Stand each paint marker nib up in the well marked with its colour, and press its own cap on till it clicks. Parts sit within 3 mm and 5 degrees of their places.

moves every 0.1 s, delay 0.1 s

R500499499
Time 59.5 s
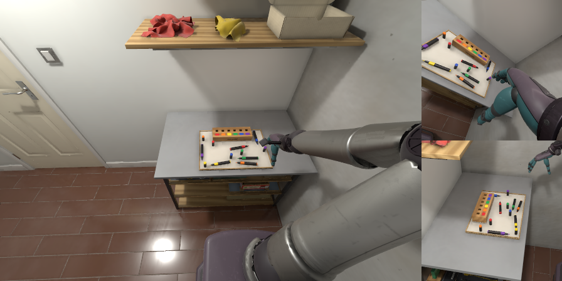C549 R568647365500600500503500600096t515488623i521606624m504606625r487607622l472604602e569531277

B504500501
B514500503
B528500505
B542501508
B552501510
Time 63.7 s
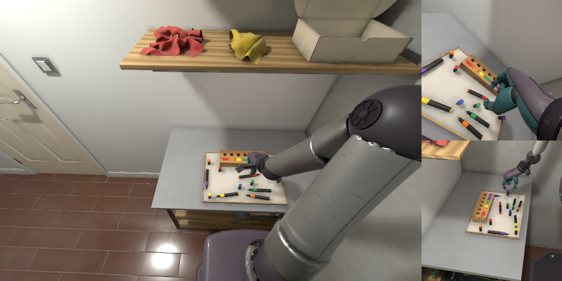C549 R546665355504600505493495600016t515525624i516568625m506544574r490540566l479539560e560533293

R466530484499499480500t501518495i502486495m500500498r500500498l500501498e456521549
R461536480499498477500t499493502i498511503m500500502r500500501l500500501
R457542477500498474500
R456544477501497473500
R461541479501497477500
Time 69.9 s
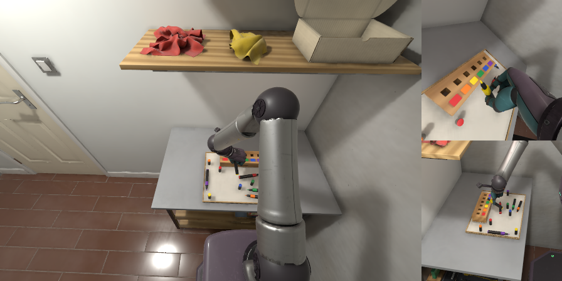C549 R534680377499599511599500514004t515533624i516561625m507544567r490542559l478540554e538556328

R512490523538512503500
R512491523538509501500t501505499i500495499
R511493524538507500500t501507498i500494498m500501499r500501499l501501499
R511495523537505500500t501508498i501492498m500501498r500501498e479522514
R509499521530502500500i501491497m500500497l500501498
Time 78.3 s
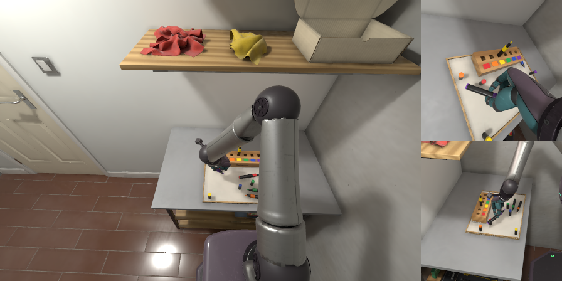C549 R509684368482598494575517564004t515533624i515561625m506544566r490542559l479541553e537554326

R527485514491466485500t500506498i501494498
R527486513493466484500t500507498i501493498m500500499
R528487513495466484500t500508498i501492498m500500498r500501499l500501499
R528488512497466483500t501509498i501491498m500501498r500501498
R528490511498466483500t502510497i502490497m500501498l500501498
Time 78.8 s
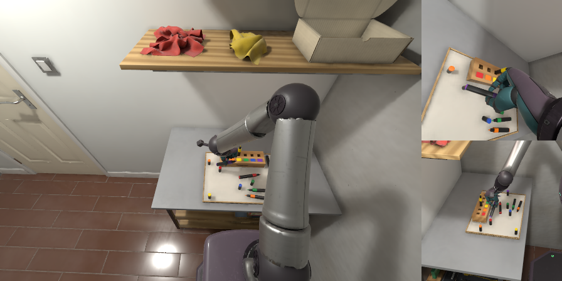C549 R522677374514597481537513592004t514534624i516560625m506544565r490542558l478541553e545551323

R528491511500466483500t502511497i502489496r500501498
R529492511501466483500t501512497m500500499
R529493510503466483500
R530494509505467484500
R531494509507467485500e519498495
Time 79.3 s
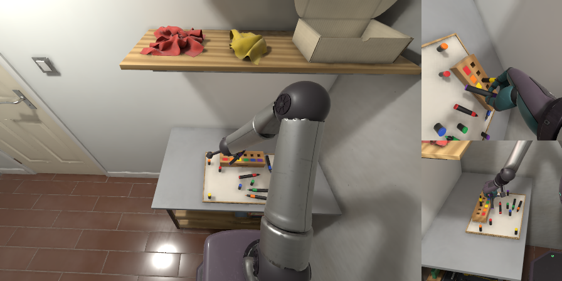C549 R536674381546589498487509599003t514534624i516559625m507545563r490543556l478542551e547548320

R531495509508466485500e530502496
R532497509509466486500e541506496
R532498508511466487500e550511495
R532498508512466488500e560515492
R533499508514466490500
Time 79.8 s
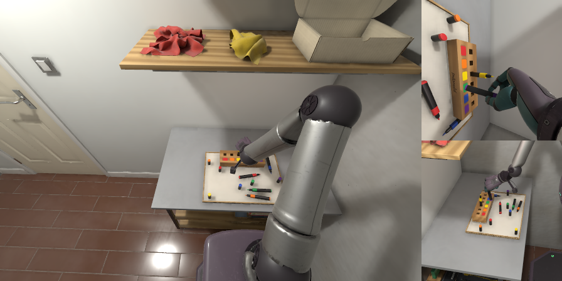C549 R551671387556574537441505580003t514534624i516559625m507545563r490543556l478542551e560548317

R533501509514466491500t503512496i501490497
R533502509515467493500e582536473
R531504509515470495500e580542467
R529505508514473496500e572546465
R526507507512477497500e558545468
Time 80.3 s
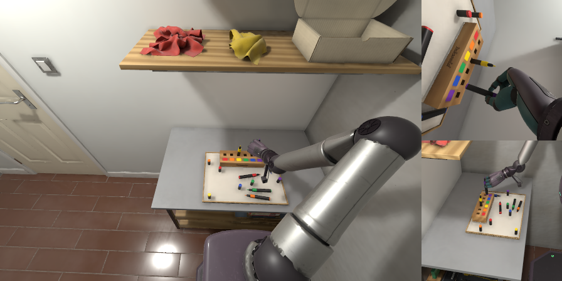C549 R563672392536557574410501543003t515535624i516560625m507545563r490543556l478542551e592561309

R521509506510482498500
R516512505507487499500
R508511502t501510497
R503508501501496500500t500506498i501493498
Rt501504499i501495499m500500501r500499501l501499501
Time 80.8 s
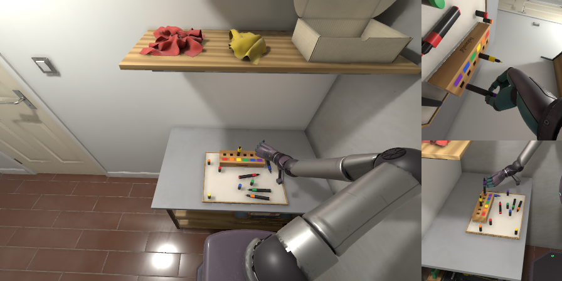C549 R570676395519547586402500522003t515535624i516560625m507545563r490543556l478542551e609576300

Rm500499502r500499502l501499502
Rt501505499m500499503r500499502
Rr500500502
hold
hold
hold
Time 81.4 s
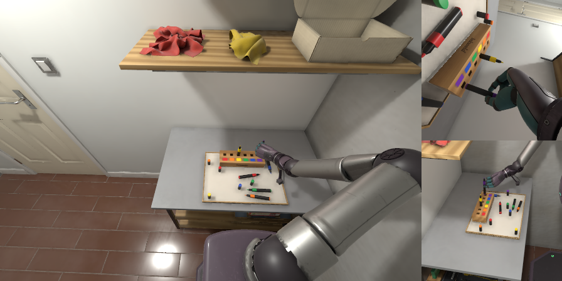C549 R571677395518547587402500521003t515534625i516560626m507544566r490542559l479541553e609577301

R499499499
R498499499
hold
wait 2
R498499498501507499500
R497500497500513499500
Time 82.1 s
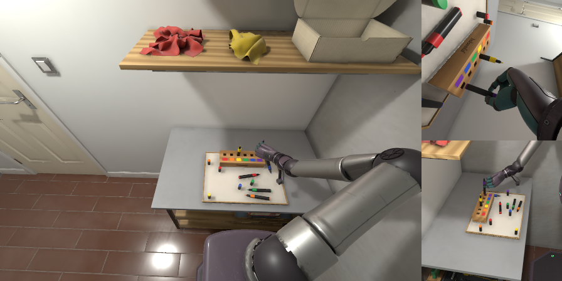C549 R570677395519547586402500521003t515534625i516560626m507544566r490542559l479541553e609577301

R497501496500512499500
R498501497e498500503
R499502498e501503501
R500503499e502504501
R500504499e501505502
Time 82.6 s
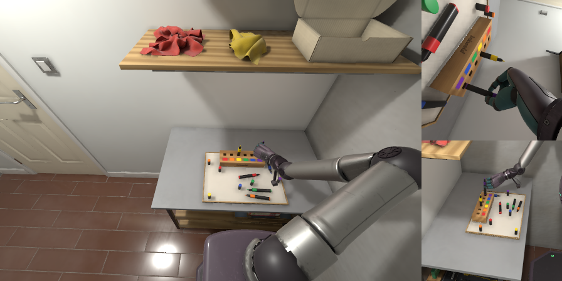C549 R570677395530546584406501533003t515534625i516560626m507544566r490542559l479541553e608577302

R500506499e501507503
R499507499e501507503
R499507499e501508504
R499505499e501505502
hold
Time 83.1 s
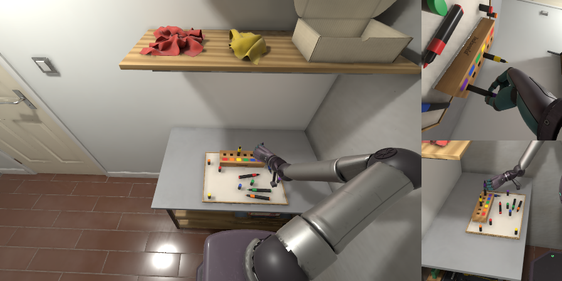C549 R570681395529546584406501533003t515534625i516560626m507544566r490542559l479541553e609580303

hold
hold
R500504499
R500510499
R500515499
R499516499
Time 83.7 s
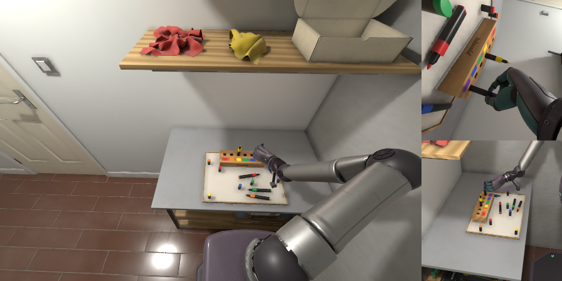C549 R570682395530546584406501533003t515534625i516560626m507544566r490542559l479541553e609582304

R499513500
R499510500t499504499i500496499l500500501
R500505499t500501500i500499500
Rt500499500i500501500l500500499
R500500499t501497500i500503500l500500499
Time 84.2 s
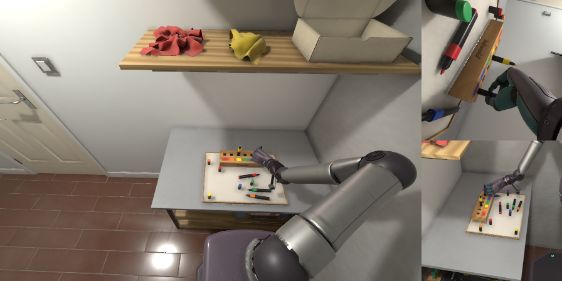C549 R570688395529546584406501533004t515533625i516561626m507544566r490542559l478541554e610587306

Rt501496500i500504500
Rt500496500l500500501
Rm500500502r500500502
Rm500501504r500500503l500500502
Rr500501503l501498503
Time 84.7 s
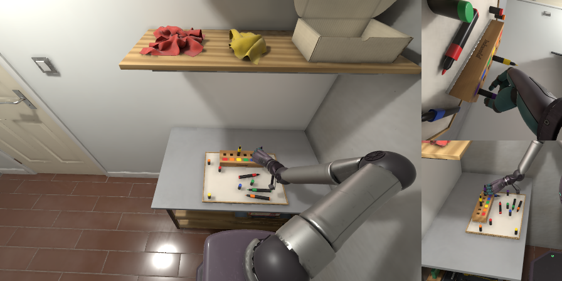C549 R570688395529546584406501533011t515529625i516565626m507544567r490542560l478541553e610587306

R499498496m500501503r500500502l501498503
R498497493500500499500r500500502l501499504
R496495488499498495500m500500502l500500503
R494494484498495489500t499497500i499502500r500499501l500500502
R493494481496490481500r500499501l500500501e483470506
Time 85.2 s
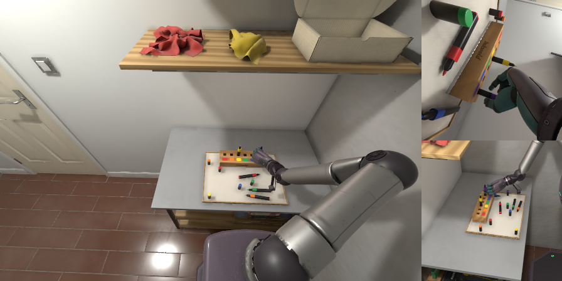C549 R569688393530546584405502532012t515528625i516565626m507545571r490542564l479539558e609585306

R494495478492487475500t500498500m499499501e474461509
R494495477489484473500r500499501
R496496476486482472500m500499501r500499501
R497497477483481474500m500499501r500499501
R497497477481481475500
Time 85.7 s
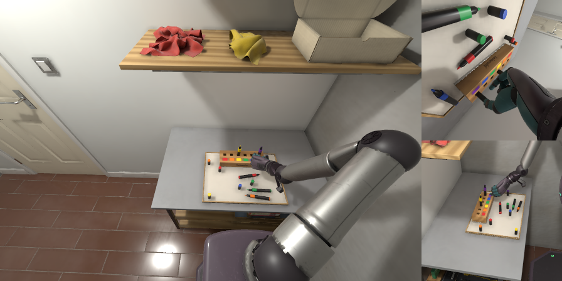C549 R567686383529546584408539510015t515526625i515567626m506544573r490541565l479539559e598568309

R497499477479481477500m500500501r500500501
R498499477477481479500
R500500478476482480500e530511477
R503498479475482481500e529517483
R501499479474481483500e515516498
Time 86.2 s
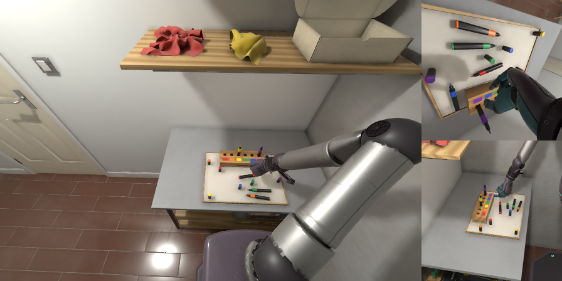C549 R566686373523562575431565467015t515526625i515567626m506544574r490540566l479539559e595560305

R498499479472481486500
R498500479471482487500
R497501479470483488500
R497502480469484489500
R497503481468485490500
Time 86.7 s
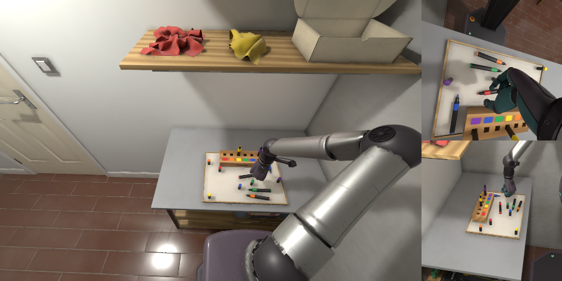C549 R566687363522584550462555425015t515526625i515567626m506544574r490540566l479539559e596566309

R498504481467485491500
R498505481466486492500
R498507482467487493500
R498509483468489494500
R498511487475492495500
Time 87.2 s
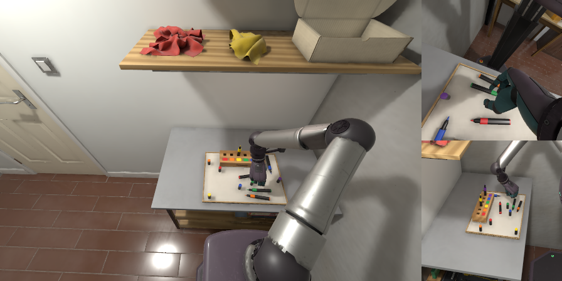C549 R566689353527596510488513402015t515526625i515567626m506544574r490540566l479539559e587576324

R499511491483495497500e488530520
R500509495491498498500
R500506497
R500503499
hold
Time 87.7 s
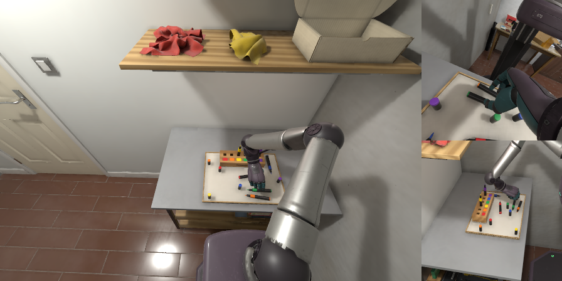C549 R565694348532594487496488401015t515526625i515567626m506544574r490540566l479539559e582587332

hold
hold
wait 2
R499510499
R499520498
R500525498
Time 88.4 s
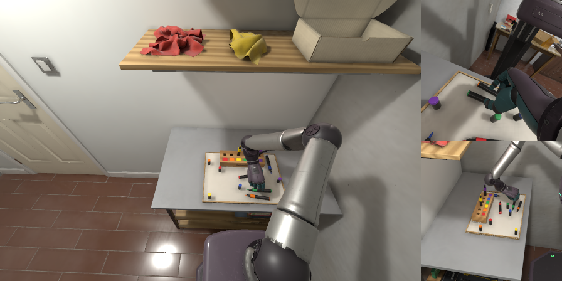C549 R565696348532594487496488401015t515526625i515567626m506544574r490540566l479539559e582588333

R500523498
R500518499
R500513499t500502499i500496499
R500508499t501507499i501492498m500500499r500500499l500500499
R500505499t500505500i501494500m499500500r499500500l501500500
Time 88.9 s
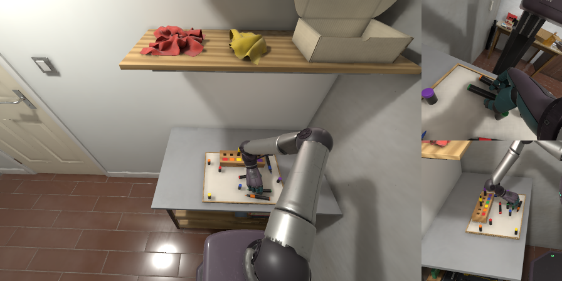C549 R565705348532594487496488401012t515527624i515565625m506544574r490540566l479539559e581595335

Rt499506500i500496500m499500500r499500500
Rt499503500i500497500m500500501r500500501l500500501
Rt499504500i499500500
Rt499502499i500497499
Rt500506498i501492498m500500498r500500498l500500498
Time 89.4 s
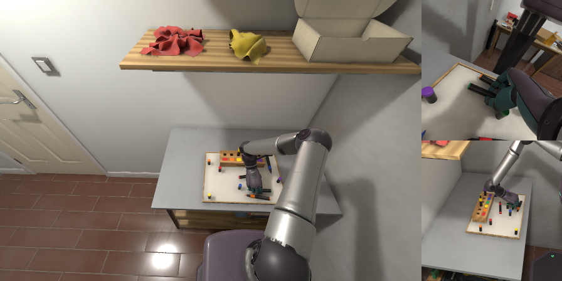C549 R565705348532594487496488401005t516532625i515561626m506544575r490540567l479539560e581596336

Rt500510496i502488496m500500497r500500497l501500497
Rt500511497m500500497r500500497
R500499499t500511497m500500497r500500497l501501497
R500496499t500510498i501491498m500500497r500500497
R500490499501500500500t500509498i501493498m500500497r500500497l500500498
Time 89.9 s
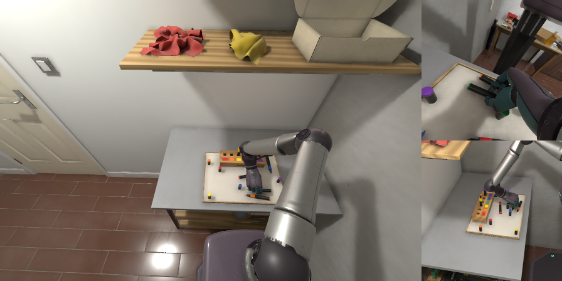C549 R565706348532594487496488401004t515532624i516559625m506544571r490540563l479540556e581596336

R500482500505502499500t501505499i501496499m500500497r500500497l500500498
R499474501512505498500m500500497e509469486
R498470503522508497500m500500497r500501498l500501499e513455477
R496468505530512497500m500500499
R495468509535514499500
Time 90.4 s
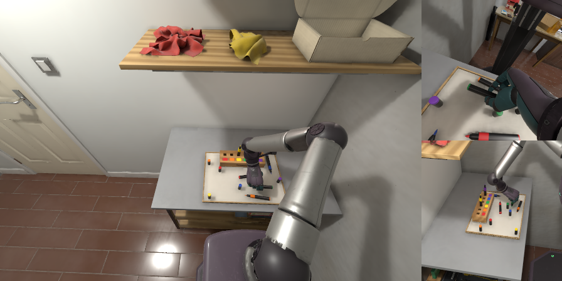C549 R565696349534594502489507401004t516532624i516560626m506544566r490541559l479540553e583585331

R494470513537515501500t500506498i500494498r500501500
R494474517537515504500t500507498i500493498m500500499
R492477520536515507500t501508498i501492498m500500498r499501499l500501499
R492479522535515511500t501509497i502491497r499501498l500501498e505468465
R492481524534515514500t501510497i502490497m500501498e504473468
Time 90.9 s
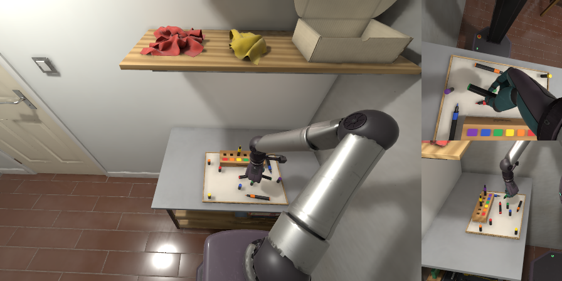C549 R562684359537582545466556425004t515533624i516559626m506544565r490542558l478541553e586562315

R492484526533514517500t501511497i501490496m500501498r500501498e503478472
R492486527531512519500
R493490524526509519500
R494493519520507518500
R494495515516505517500
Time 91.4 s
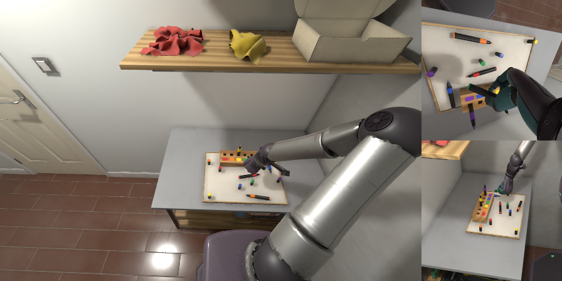C549 R558677372529563572437569465004t515533624i516559625m506545563r490543556l478542551e585552305

R494495518517505519500
R494493524519505524500
R495493530521505530500
R496495532520503534500
R495499532518501536500
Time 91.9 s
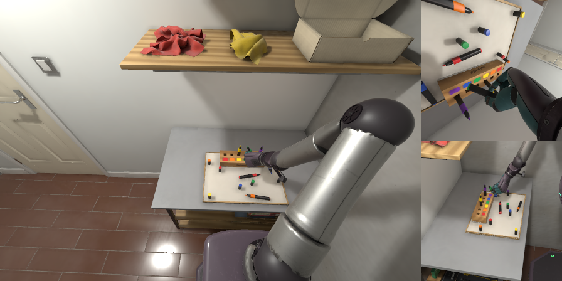C549 R555674382515550586413548488004t515533624i516559625m506545563r490543556l478542551e579550309

R493503532515498536500
R493508528512497533500
R495512520508497525500
R497513511505498515500
R498511504502498507500t501509497i501492497l500500499
